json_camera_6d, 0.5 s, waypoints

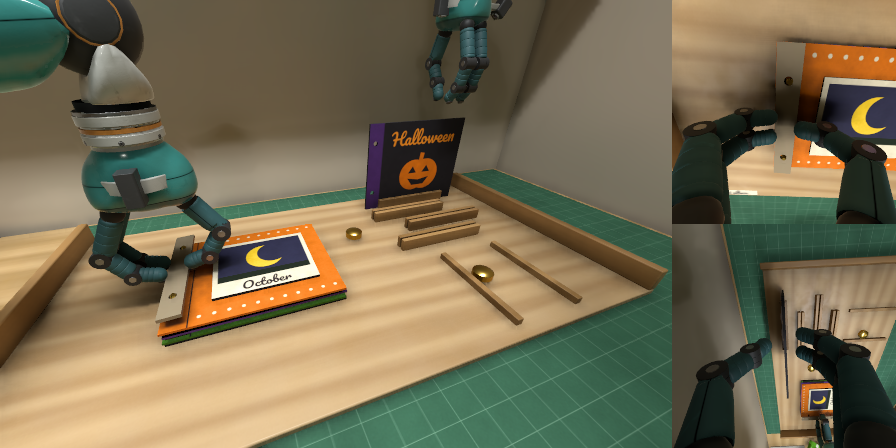R 189 -225 465, 0 87 49, 34 46 -82, 26, tips 0 -22 145, 12 21 146, -12 21 146. L -183 55 318, 0 86 51, 94 -17 29, 16, tips 0 19 129, 12 -15 131, -12 -15 131. Base. Head -19 30. Camera 246, 0 -87 -50
{"right": {"position": [0.189, -0.225, 0.465], "rotation": [0.941, -0.167, 0.293, 0.337, 0.462, -0.821], "gripper": 0.026, "thumb": [0.000, -0.022, 0.145], "index": [0.012, 0.021, 0.146], "middle": [-0.012, 0.021, 0.146]}, "left": {"position": [-0.183, 0.055, 0.318], "rotation": [-0.339, -0.476, 0.812, 0.941, -0.173, 0.292], "gripper": 0.016, "thumb": [0.000, 0.019, 0.129], "index": [0.012, -0.015, 0.131], "middle": [-0.012, -0.015, 0.131]}, "base": [0.000, 0.000, 0.000], "head": [-0.324, 0.525]}

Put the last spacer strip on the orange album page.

{"right": {"position": [0.188, -0.177, 0.490], "rotation": [0.944, -0.163, 0.286, 0.329, 0.462, -0.823], "gripper": 0.026, "thumb": [0.000, -0.022, 0.145], "index": [0.012, 0.021, 0.147], "middle": [-0.012, 0.020, 0.147]}, "left": {"position": [-0.183, 0.055, 0.318], "rotation": [-0.339, -0.476, 0.812, 0.941, -0.173, 0.292], "gripper": 0.001, "thumb": [0.000, 0.015, 0.127], "index": [0.012, -0.011, 0.129], "middle": [-0.012, -0.012, 0.130]}, "base": [0.000, 0.000, 0.000], "head": [-0.324, 0.524]}
